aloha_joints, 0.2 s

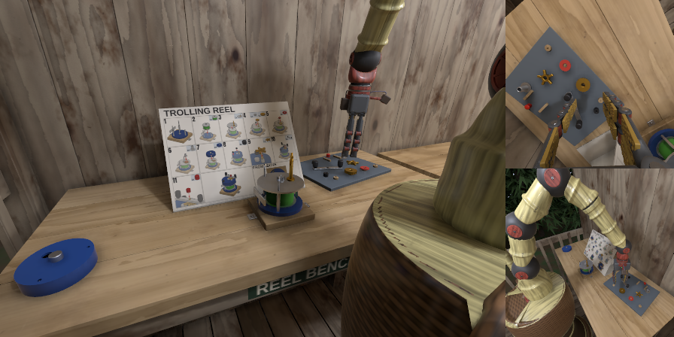R joints 36 19 23 104 4 34 -82, 463 -295 116, 2 3 -100, -68 73 1, 56. Torso joints 271. Camera 9 408 361, 77 -52 -38, -56 -83 -1
[0.620, 0.329, 0.394, 1.821, 0.066, 0.593, -1.429, 0.43, 0.271]

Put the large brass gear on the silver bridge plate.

[0.647, 0.391, 0.402, 1.772, 0.033, 0.571, -1.395, 0.43, 0.271]
